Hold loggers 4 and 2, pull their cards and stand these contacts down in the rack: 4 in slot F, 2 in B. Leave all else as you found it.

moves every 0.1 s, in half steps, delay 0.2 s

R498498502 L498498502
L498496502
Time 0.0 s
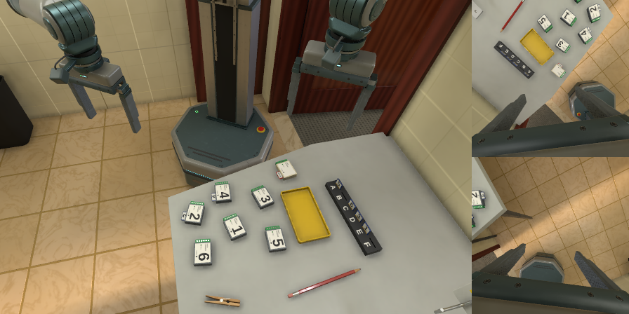C552 R419634388500600500407500537128e365574453 L547618375500600500407500537128e593502429

Re504504497 Le498506498
R501496504e504508497 Le498510502
Re503512495 Le499516506
Re501514496 Le501522508
R498496502e503516493 Le502526510
Re503520493 Le502530512
Re503522493 Le501532514
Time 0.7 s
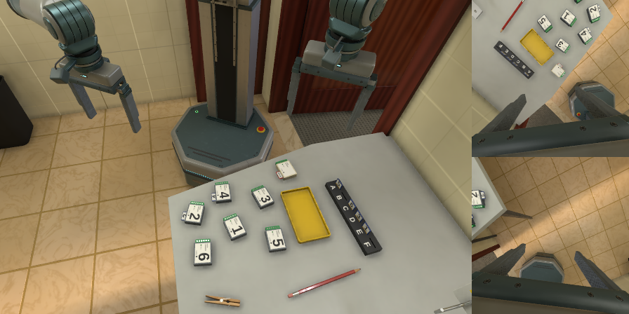C552 R419634388500600500407500537128e364575453 L547618375500600500407500537128e594504430

Re503524493 Le501534514
Re503522493 Le499534514
Re505524493 L499496504e499536514
Re505524493 Le499536514
Re505524493 Le498536513
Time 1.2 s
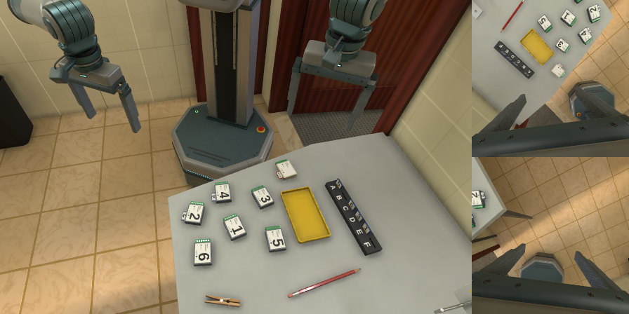C552 R419634388500600500407500537128e364580452 L547617375500600500407500536128e595512435

Re505520495 Le498532509
R498498502e505518495 Le497528507
Re505514495 Le494522503
L498500502
R498500502e504508497 Le496512499
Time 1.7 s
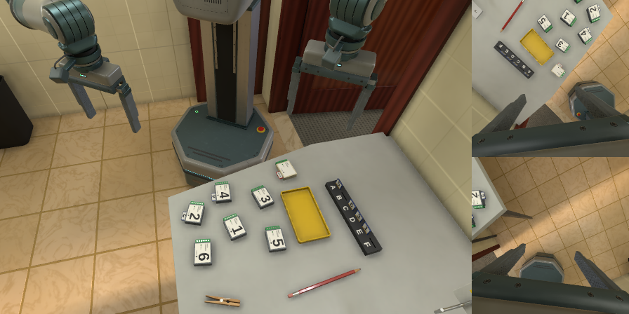C552 R419633388500600500407500537128e365584451 L547617375500600500407500537128e596517437

R498500502
L501498504
hold
hold
hold
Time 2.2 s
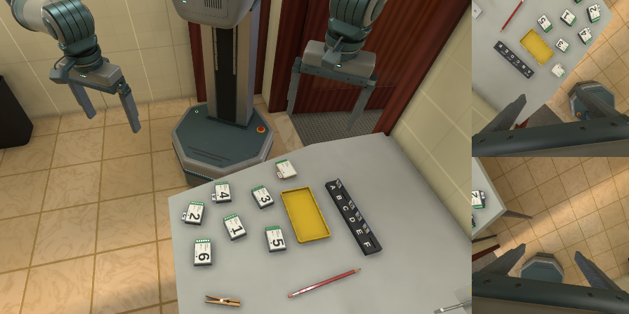C552 R419634388500600500407500537128e365585451 L547617375500600500407500537128e595519438

R512502498496498501460e506492497
R526504489490494502460e509482494
R556508473482488501460e524480485
R582514461472484503466e539496479
R607516450466480504500
R620518444460476503500
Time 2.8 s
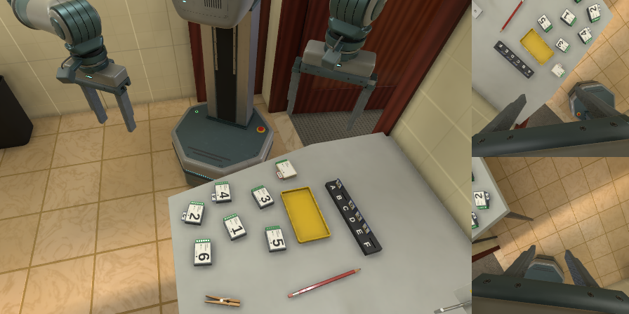C552 R422635386499600496406501534076e366583450 L547618375500600500407500537128e596519438

R627520440458474504500
R629520438456474504500
R631518439456474504500
R631516439456474504500
R631516439456474504500
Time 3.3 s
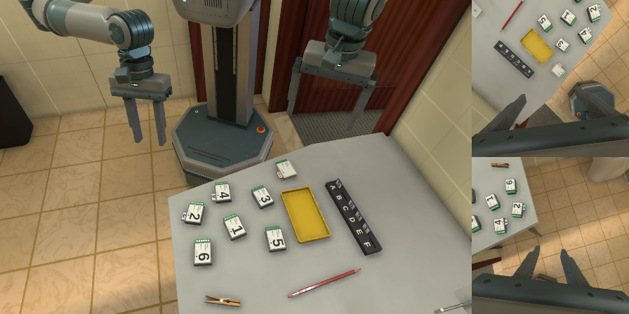C552 R446639374499595470402504518054e379584444 L547618375500600500407500536128e595519438

R631514439456474504500e584532479 L498498502
R630516442456474504500e584538483
R624518445458474504500
R604520455466478502500
R577524468474484503500
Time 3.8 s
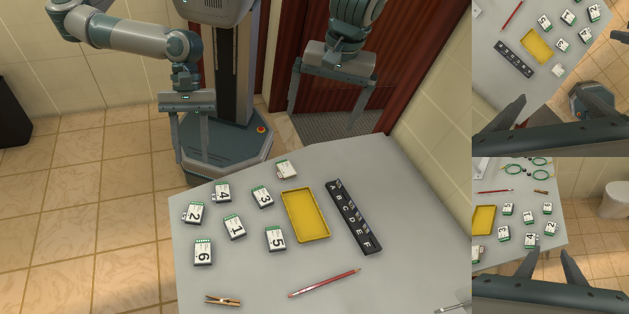C552 R473643361504582443400503498054e396589439 L547618375500600500407500537128e595519438

R545522480484490501500
R523518490490496500500
hold
R500504502
hold
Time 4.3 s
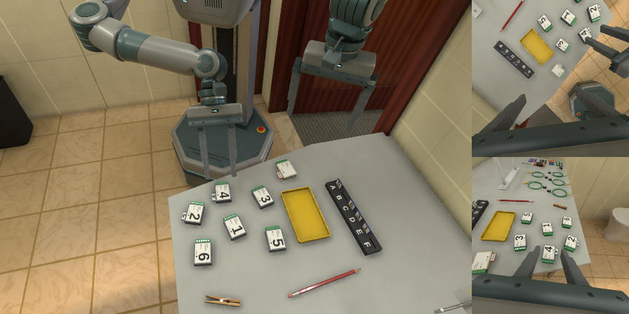C552 R489648354509571431401500487054e406594438 L547618375500600500407500537128e595519438

hold
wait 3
R499496504 L499496504
R497494505 L497494507
hold
L499496504
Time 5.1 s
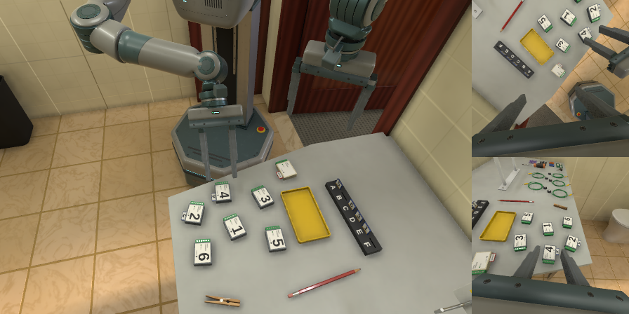C552 R489648354509571430401500487054e406595438 L547618375500600500407500537128e595519438

hold
hold
R500506502
R500514500
R500528500
R500536500
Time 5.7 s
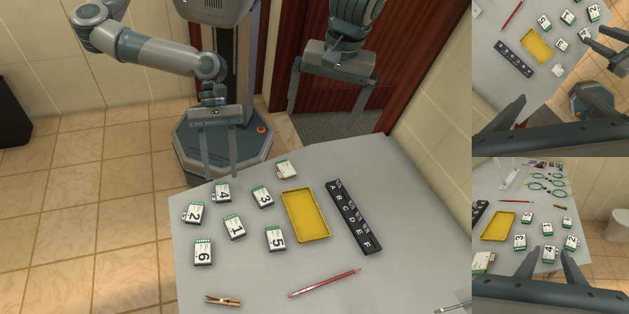C552 R489649354509571430401500487054e406595438 L547617375500600500407500537128e595519438

R500540500
R498538500
R498532502
R498522502
hold
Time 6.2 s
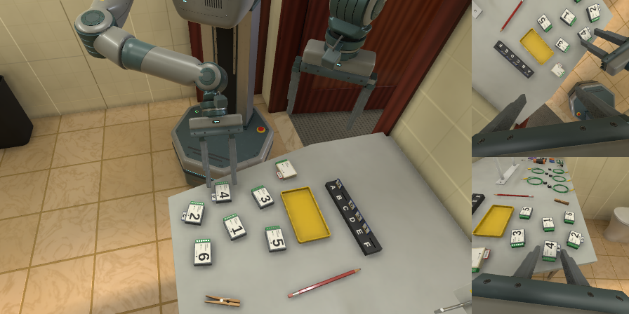C552 R489656353509571430401500487054e407599439 L547617375500600500407500537128e595519438

hold
hold
R499498504500500500472
hold
hold
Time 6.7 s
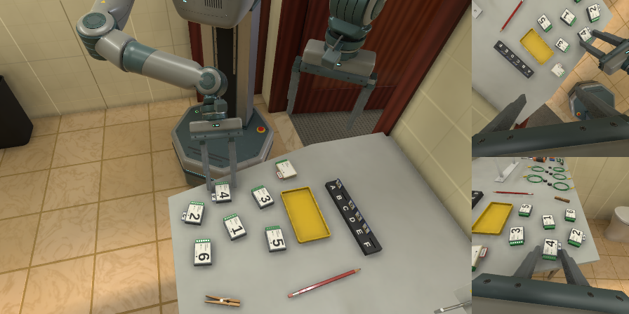C552 R489659353509571430401500487051e407601439 L547617375500600500407500537128e595519438

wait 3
R498488502 L493496505500496498460
R498474502 L487496506501490496460
R501448504500498502500e503474493 L476494513502482489460
R502430510499496504500e499464494 L466494516505472485460e444478472
R506426523496490511500 L457492520507466480460e440488460
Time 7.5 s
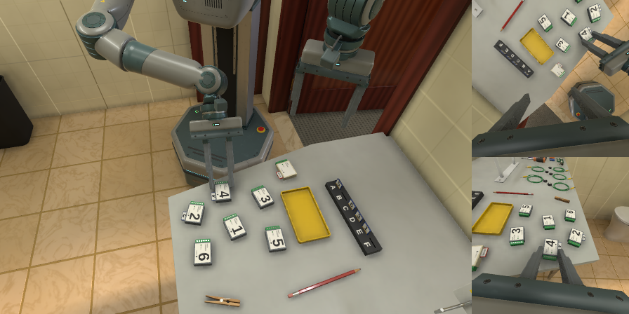C552 R489657353509571430401500487039e407600439 L546617375501600500406501535092e594518438

R509432537493484518500 L453490521509460480463e445500453
R516446552491478526500 L449492523508458478500e446510449
R519458562490474532500 L449490523508456478500e448516447
R521468569488470535500 L448490526508456478500e448520447
R521470571488468537500 L448490526508456478500e448524447
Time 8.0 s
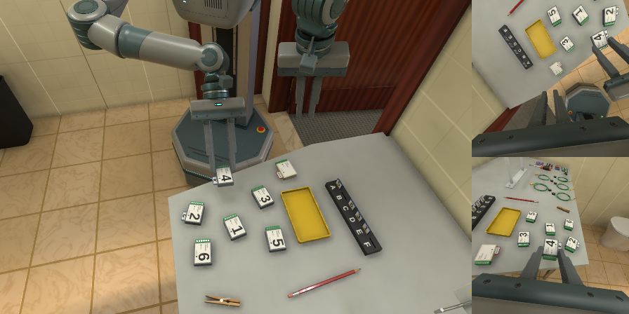C552 R491644358509569428403491479039e406591438 L538616379513599507401512512016e583515431

R522472573488468537500 L446490526508458478500e448528447
R522472573488470537500 L446490526508458478500e450534446
R523472573488470535500 L446490526508458478500e450536448
R523470571488470535500 L448490526508456478500e448536450
R523470571488468537500 L446490526508456478500e443532454
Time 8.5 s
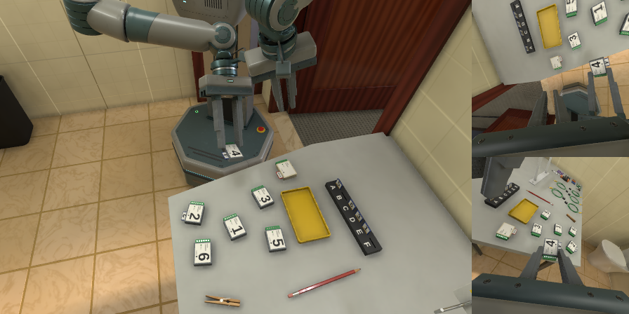C552 R495638372508565424415464461039e407581437 L527614383525595518406528482016e572519421

R523470571488468537500 L444490527508456478500e441532456
R522472573488468537500 L444490527508456478500e436524463
R523472573486470535500 L446490526508458478500e433516469
R522472573486470537500 L448492528509460480500e440518472
R523472573488470537500 L454496529507464480500e456528471
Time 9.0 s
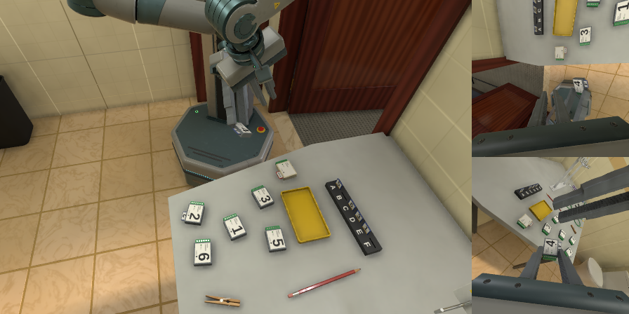C552 R500633387510560421438441448039e412569437 L516613388532589533421544457016e561525412

R523472571488470535500 L469508528505470485500e473532474
R522474565490472532500 L483520528504480489500e489528482
R518478554491476526500 L496526525501488496500
R511484541493482520500 L502524522
R507490527496490511500 L505516515500498500500
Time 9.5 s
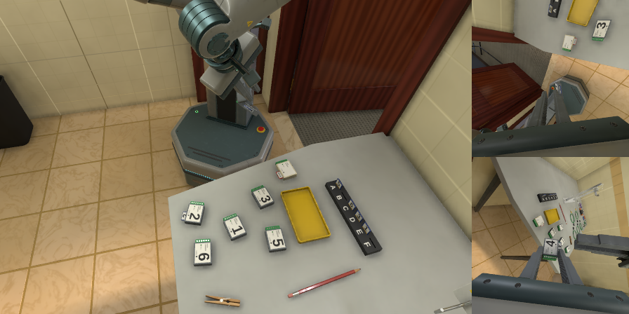C552 R506627402513555417470423444039e422555439 L508614394533583545441556442016e553530407

hold
R501496506498498502500 L501504504
hold
hold
hold
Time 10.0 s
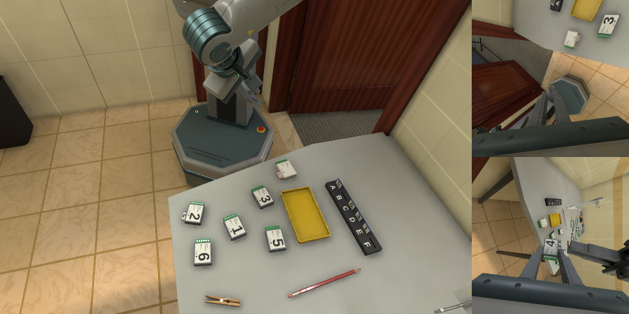C552 R507625406515554417479420444039e424553439 L509617396533583546442556441016e554530407

hold
L499500504
L501504506
L502510510500498500500
L504516513500498502500
L505520517
L505522517
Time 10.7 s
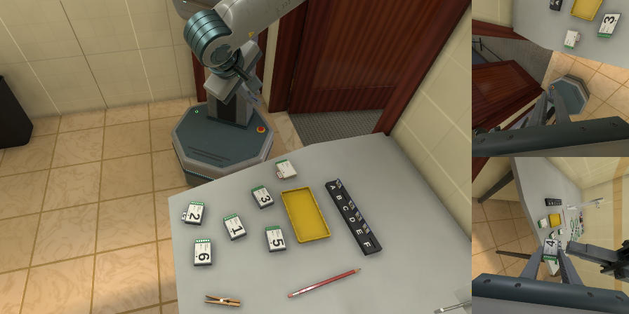C552 R507625406515554417479420444039e424553440 L509618396532583546442556441016e554531407

L505518515
L502512512
L501506508
hold
hold
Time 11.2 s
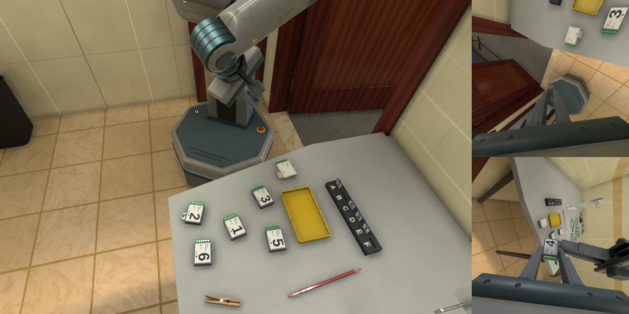C552 R507625406515554417479420444039e424553440 L510622399532583547442556441016e556532407

L498498502500500500484
hold
L498498502
hold
hold
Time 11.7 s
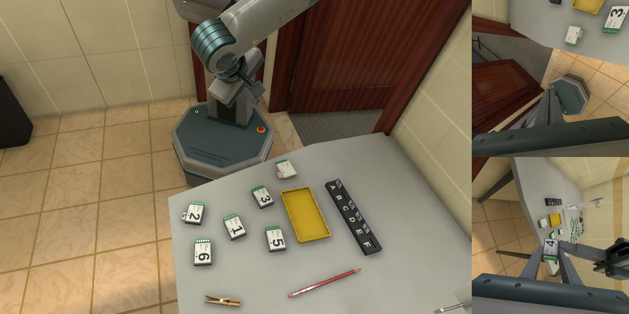C552 R507625406515554417479420444039e424553440 L510623399532583547442556441001e556532407

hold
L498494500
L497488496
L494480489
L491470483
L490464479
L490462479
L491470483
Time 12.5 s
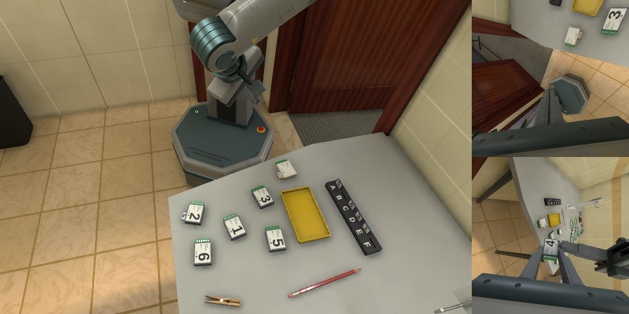C552 R507625406514553417479419445039e424553440 L510621398531583547442556441001e556532407

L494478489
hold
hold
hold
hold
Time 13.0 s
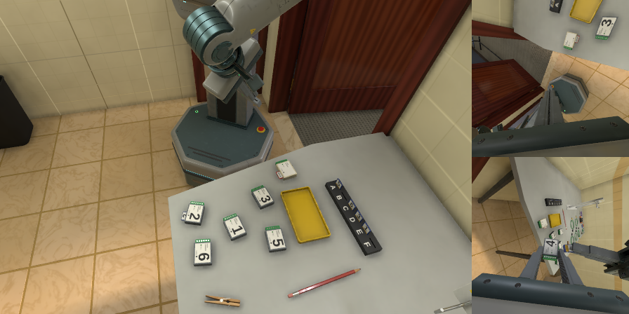C552 R507625406515554417479420444039e424553440 L508615394531583547442556441001e553530407

R495500497501504496500 L507500493498502500500
R492504487502508491500 L519506480494506501500
R487510472505514485500 L541516456489510504500e530518499
R482516457508520478500 L561524432483516507500
R480522445509524472500 L580530412477520510500
R479524439510528466500 L590532400474522511500
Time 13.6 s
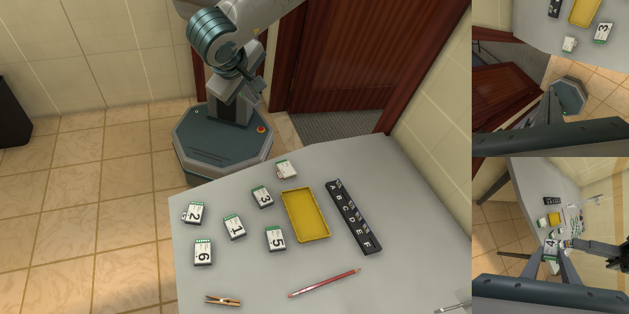C552 R506626404514554417474421444039e423555439 L511616390532584544440554441001e555530407

R474526436512530463500 L595534395474524511500
R474526434512532463500e456568492 L594534391472526511500
R474526434512532463500 L594534391472526511500
R474526434512532463500 L594534391472526511500e567540512
R476526433512530463500 L596534391472526511500
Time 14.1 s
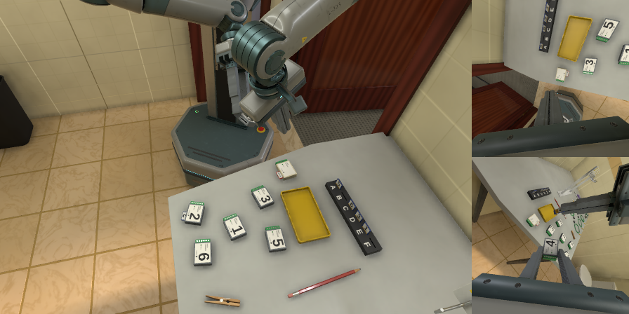C552 R502631391510558419446435446039e415565437 L529623370530592524427538443001e568535409

R474526434512530463500 L596534391472526511500
R476526433510530464500 L594532391472524511500
R474526434510532464500 L594532391472524511500
R474526434512532463500 L592530392472524511500e539532513
R476524433512532463500 L592530392470526512500e536534510
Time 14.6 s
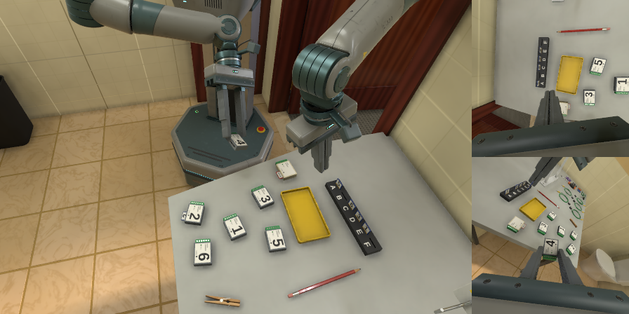C552 R497637377508563423421457456039e408578437 L549631347524597502415521452001e582543412

R476526433512530463500 L590530392470526512500e528530507
R476526435512530463500 L589530396472524511500e521534502
R476530437510528468500 L575530411475520509500e511534496
R478532445509526470500 L560530430479516506500e502528491
R484540458506520477500 L536528455e495520493
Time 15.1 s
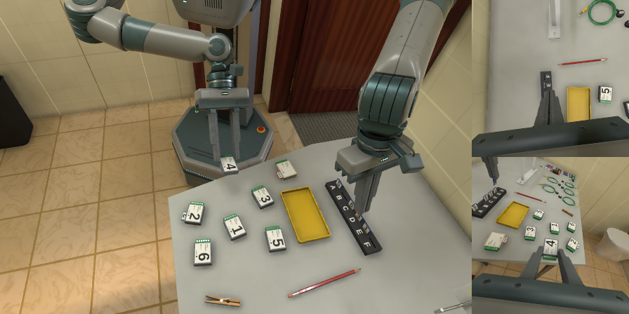C552 R492643362508568427405484474039e406588437 L568639325513597480406506465001e590549415

R489548474503514483500 L520522476490506502500e492514491
R492550487 L504514491e492512491
R495548497
R498536500
R498526502
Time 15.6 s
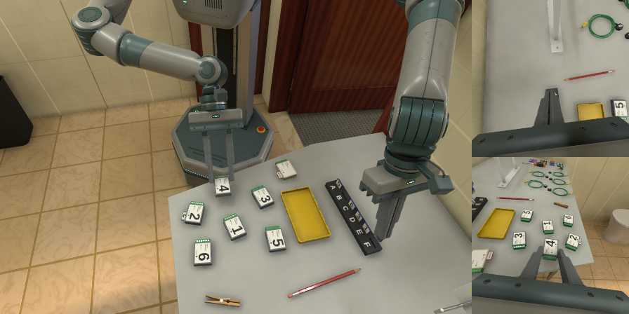C552 R489653353509570429401500487039e406598438 L576645315508595470404500472001e590553414

R500514502
hold
hold
hold
R499498504
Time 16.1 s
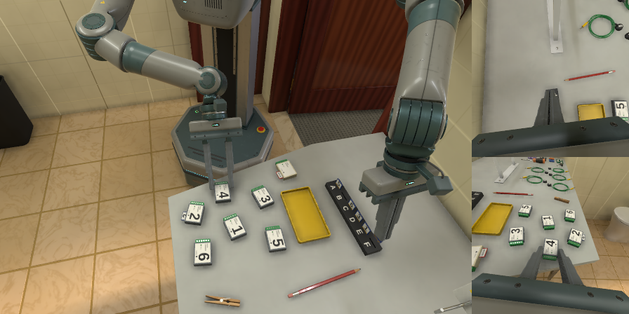C552 R489658353509570429401500487039e407601439 L576645315508595470404500472001e590553414

L501500504
L501502504
L501506504
L501508504
L501510506
L499510506
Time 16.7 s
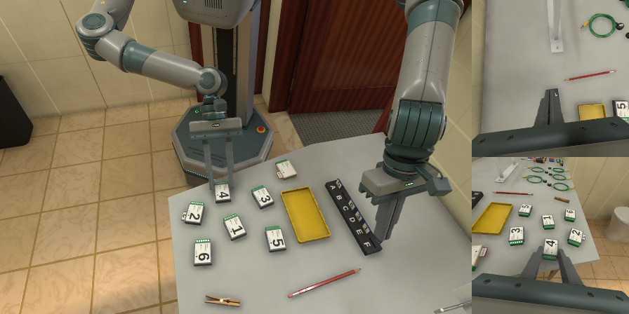C552 R489659353509570429401500487039e407601439 L576646315508595470404500472001e590554414

L499510506
L499512504
L499512504
L498512502e486506488
L498512502e481500487
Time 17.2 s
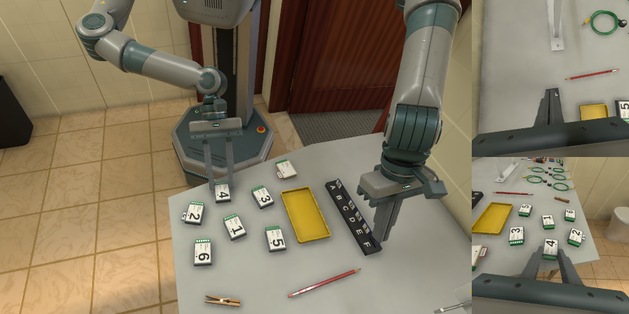C552 R489659353509570429401500487039e407601439 L576649315508595470404500472001e591555414

L498510502e481500485
L499510504
L501510504500500500500
L501512504
L499512504
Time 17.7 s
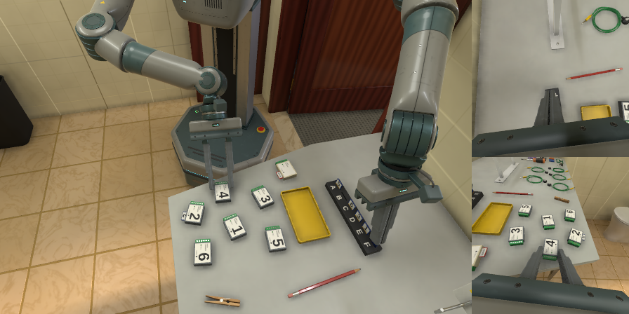C552 R489658353509570429401500487039e407601439 L576652315508595470404500472001e589554413

L498508502
L498504502
hold
hold
R498498500500502500515 L498500502500500500515
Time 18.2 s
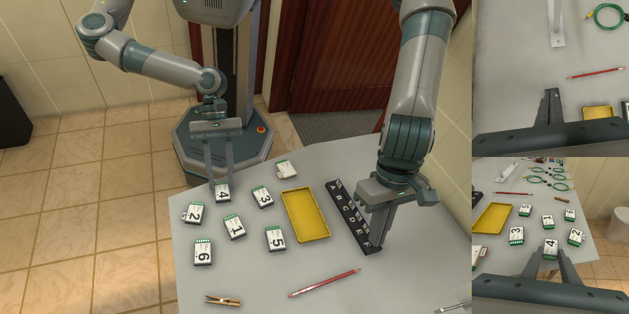C552 R489658353509570429401500487039e407601439 L576654315508595470404500472001e588555412

hold
R500498502
R501498504500500500500
R499494504 L499494504
R498488502 L499484504
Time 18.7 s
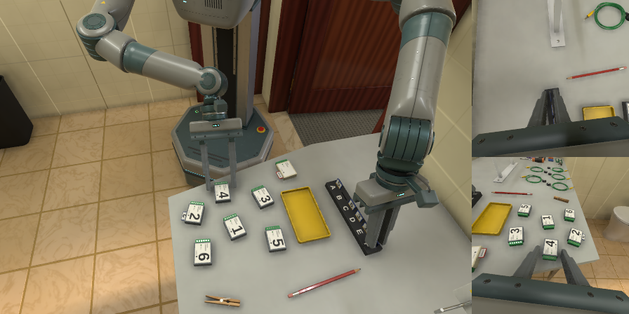C552 R489659353509570429401500488054e407601439 L576655315508595470404500472016e588556412

R498476500 L499468504
R496458499500502500500 L499438504
R489444494500504500500e499476496 L501414504
R471444477500512500500 L499408504
R452456458500522500500 L499418504
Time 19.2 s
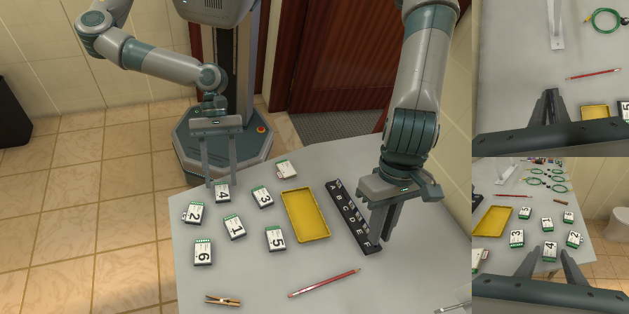C552 R489655353508570429401500488054e407599439 L576649315508595470404500472016e589554413

R434476439500532500500 L498444502
R427492432500536500500 L498468502
R437500442498530500500 L500486502
R454500460498522500500
R472500479
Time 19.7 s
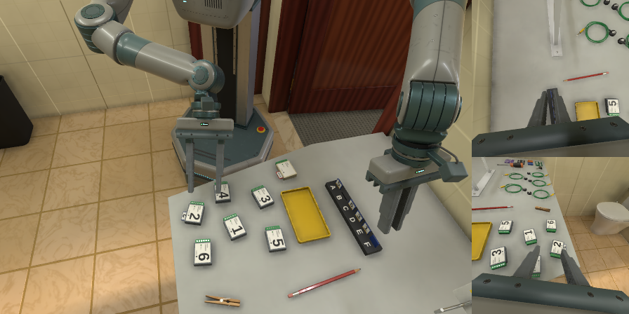C552 R478649342496571429400500506054e409595438 L576636315508595470404500472016e590548416

R486498492 L499494504
hold
hold
hold
hold
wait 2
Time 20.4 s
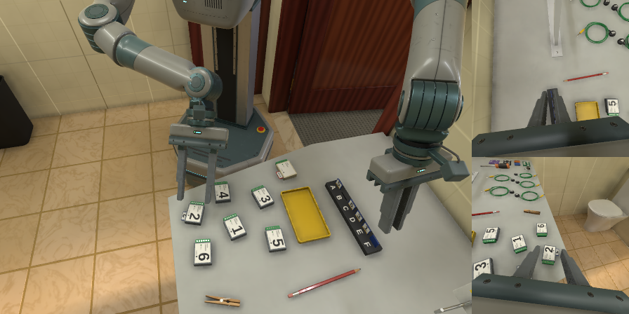C552 R473649338490570429401500513054e412595437 L576636315508595470404500472016e590548416

R500498502
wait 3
R499504504
R499512504
R501524504
R501534504
R501538504
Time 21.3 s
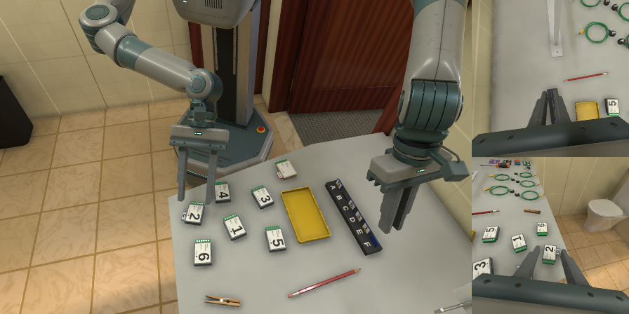C552 R473650338490570429401500513054e412595437 L576636315508595470404500472016e590548416

R499536504500502500500
R498528502
R498520502
hold
hold
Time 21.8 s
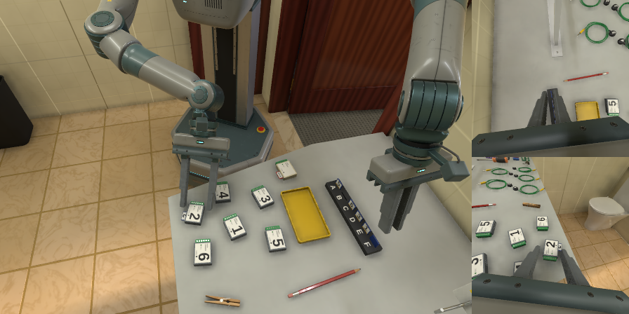C552 R474658338490570430401500514054e413599438 L576636315508595470404500472016e590548416

hold
R498498502500500500472
hold
hold
hold
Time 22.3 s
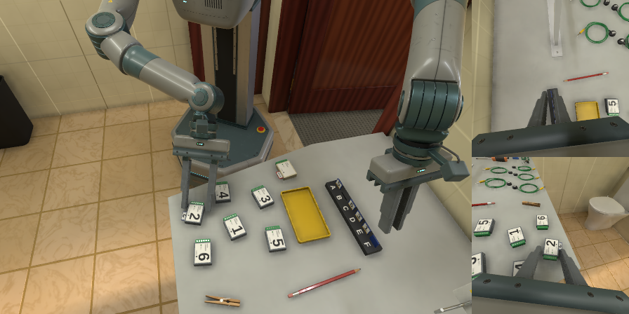C552 R474659338490570430401500514039e414600438 L576636315508595470404500472016e590548416

hold
hold
hold
hold
R497498505
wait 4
R498486502
R498472502e502494500 L495496505
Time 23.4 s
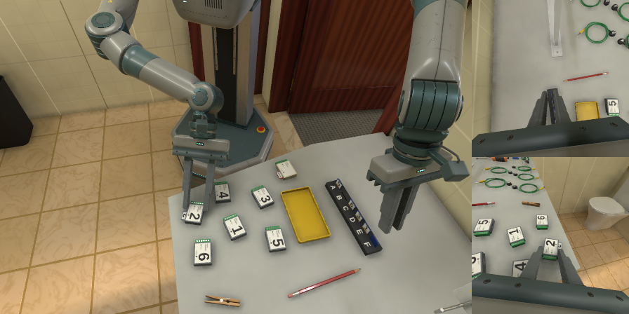C552 R473659338490570429401500514039e413600438 L576636315508595470404500472016e590548416

R501448506498498502500e499480496 L487490517504496499500
R504430511497496505500e495468495 L473484531508492497500
R511424526496490511500e491458494 L449474554515486495500
R520428541493484516500e483460497 L428468574521480494500
R527442560490476524500e483464497 L413460591527474493500
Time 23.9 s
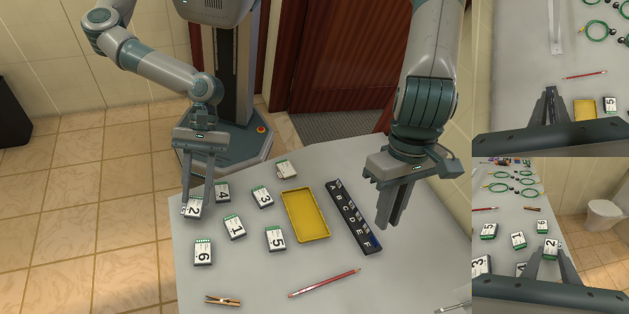C552 R474651339490570429401498513039e412597438 L574635318510596473405501470016e589546416

R533452571489472528500e484468499 L407456600531472490500
R537460579488468533500 L403454605533470490500
R539462580488468533500 L400454608533470490500
R541464582488466535500 L398454608533470490500
R541464582486466535500 L398454608533470492500e427476481
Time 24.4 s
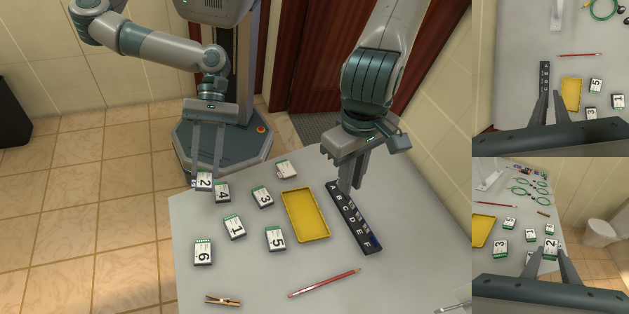C552 R480640352492562422402481495039e408589437 L556627336519598494412514454016e579535414

R541466582486466535500 L398452608533470492500e437490479
R541466582486468535500 L396452608533470492500e445502477
R541464582488468533500 L395452607533470492500e447508475
R542466584488468533500 L395452607535470492500e441502478
R541464582488468533500 L395450607535470492500e437500479
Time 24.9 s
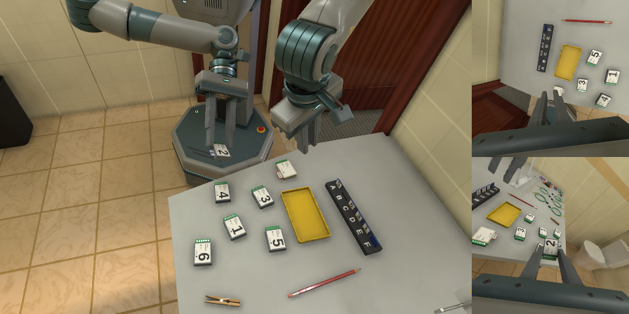C552 R489633368497552415414456476039e408580437 L535618357523595520425531441016e567529412

R541464582486466535500 L393450607533470492500e445508477
R544466584486466535500 L395452605533472492500e449512479
R542466584486468535500 L405458601531472492500e460518479
R544466584488468533500 L425476589526478495500e470516483
R541466582488468533500 L447494575520482496500e484516489
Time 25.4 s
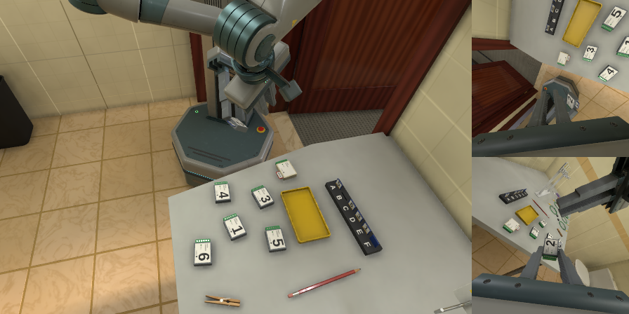C552 R498626385507544411435434463039e413569437 L514608378522586545440549436016e556528409

R536470573489472528500 L472510556e497514492
R531476559490476524500 L487518539
R519484539493484516500 L496518525
R510490523
R504494511499496504500
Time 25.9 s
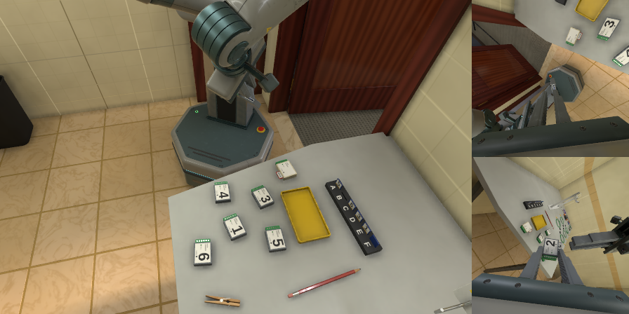C552 R506620400516539409458420458039e421558438 L506609391520581556448557436016e553530407

L499500504
hold
hold
hold
L501500504
L503504506
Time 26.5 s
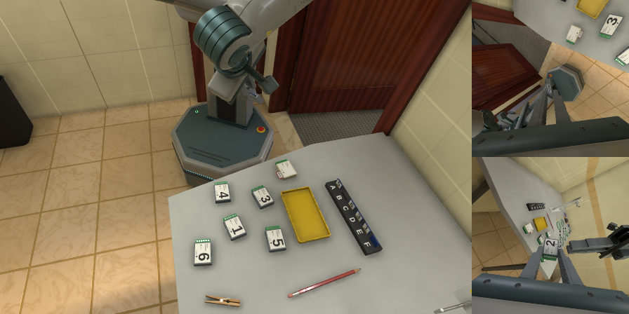C552 R507620401518539410462418457039e423555439 L506610392519580556448557437016e554530407

L506512509
L508516513
L509520515
L509520515
L506516513
L506512511
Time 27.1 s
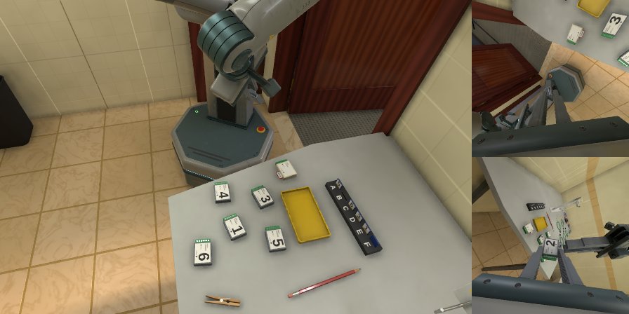C552 R507620401518539410462418457039e423555439 L507613393519580556448557437016e556531407

hold
hold
hold
L499498504502500500484
hold
